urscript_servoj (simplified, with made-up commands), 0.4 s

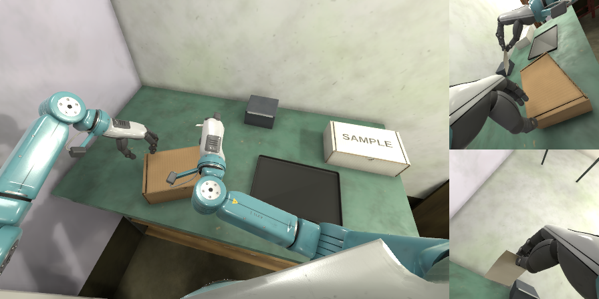R joints 19 8 -53 100 -74 -74 91, 518 -83 202, 84 -13 -52, 45 -36 82, 0, tips 15 41 124, 22 50 125, 4 55 125. L joints 50 20 -35 71 69 -80 -54, 533 124 127, 0 0 -100, -19 98 0, 40, tips 15 -19 124, 21 -74 125, 5 -74 126. Torso joints 405. Base. Head -15 52. Camera 111 -19 615, 60 -16 -79, -26 -97 0
right: servoj([0.3245, 0.1313, -0.9207, 1.7534, -1.2831, -1.2842, 1.5960])
right: rq_move(255)
right: set_thumb([0.015, 0.041, 0.124])
right: set_index([0.022, 0.050, 0.125])
right: set_middle([0.004, 0.055, 0.125])
left: servoj([0.8715, 0.3483, -0.6166, 1.2376, 1.1998, -1.4009, -0.9415])
left: rq_move(149)
left: set_thumb([0.015, -0.019, 0.124])
left: set_index([0.021, -0.074, 0.125])
left: set_middle([0.005, -0.074, 0.126])
set_torso([0.405])
set_base([0.000, 0.000, 0.0000])
set_head([-0.2603, 0.9067])

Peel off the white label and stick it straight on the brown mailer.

right: servoj([0.2785, 0.0237, -1.0791, 1.7007, -1.3838, -1.3040, 1.6196])
right: set_thumb([0.018, 0.052, 0.120])
right: set_index([0.020, 0.040, 0.121])
right: set_middle([0.004, 0.052, 0.124])
left: servoj([0.8699, 0.3496, -0.6160, 1.2432, 1.1973, -1.4005, -0.9361])
left: rq_move(150)
left: set_thumb([0.014, -0.019, 0.124])
left: set_index([0.021, -0.074, 0.126])
set_base([0.000, 0.000, 0.0002])
